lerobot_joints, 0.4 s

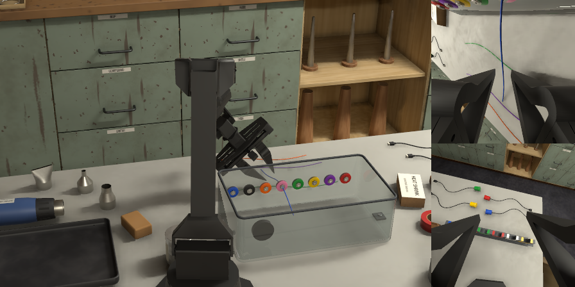R joints -6 -55 146 8 43 158, 296 -476 200, 72 2 -69, 16 -98 15, 66. L joints 19 19 111 49 52 -10, 412 220 38, -6 -61 -79, -8 79 -61, 22. Camera -869 737 861, 84 -26 -48, -30 -95 0
{"right_j1.pos": -5.8, "right_j2.pos": -54.5, "right_j3.pos": 146.3, "right_j4.pos": 7.6, "right_j5.pos": 42.6, "right_j6.pos": 157.7, "right_grip.pos": 100, "left_j1.pos": 19.0, "left_j2.pos": 19.3, "left_j3.pos": 110.5, "left_j4.pos": 49.1, "left_j5.pos": 52.1, "left_j6.pos": -9.9, "left_grip.pos": 34}

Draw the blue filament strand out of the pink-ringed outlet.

{"right_j1.pos": -5.8, "right_j2.pos": -54.5, "right_j3.pos": 146.3, "right_j4.pos": 7.6, "right_j5.pos": 42.6, "right_j6.pos": 157.7, "right_grip.pos": 100, "left_j1.pos": 20.3, "left_j2.pos": 20.8, "left_j3.pos": 110.7, "left_j4.pos": 50.2, "left_j5.pos": 50.2, "left_j6.pos": -11.0, "left_grip.pos": 34}
